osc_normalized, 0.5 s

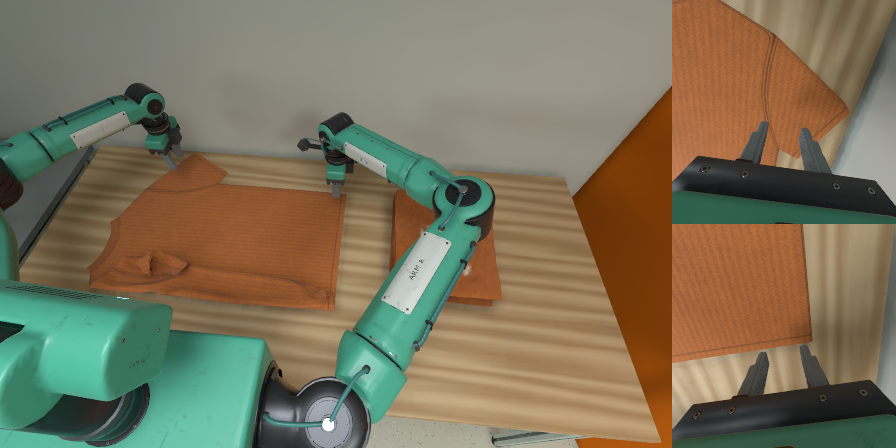R 685 -207 99, 1 -1 -100, 100 1 1, 42. L 736 285 108, 0 -1 -100, 100 0 0, 42. Base. Camera 21 -258 884, 56 4 -83, 9 -100 1

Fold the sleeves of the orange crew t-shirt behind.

[0.127, -0.024, -0.252, 0.000, 0.000, 0.000, 0.23, 0.262, 0.035, -0.248, 0.000, 0.000, 0.000, 0.23, 0.000, 0.000, 0.000]
